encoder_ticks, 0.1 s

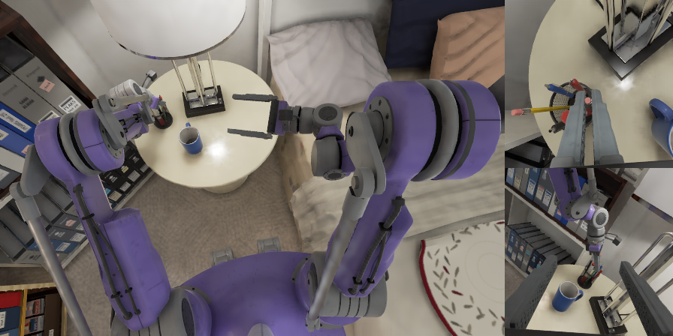R joints 14 19 154 81 76 63, 399 -51 381, 44 87 -21, 86 -34 37, 80. L joints 6 52 133 16 55 133, 662 196 150, 49 -17 -86, -55 -82 -15, 7. Torso joints 292. Camera 13 -12 975, 35 -8 -93, -22 -98 0
2204,2267,3804,2970,2912,2767,80,2112,2641,3561,2227,2674,3560,7,292

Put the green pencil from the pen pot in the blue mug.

2204,2267,3805,2971,2912,2767,80,2122,2598,3564,2261,2655,3536,0,293
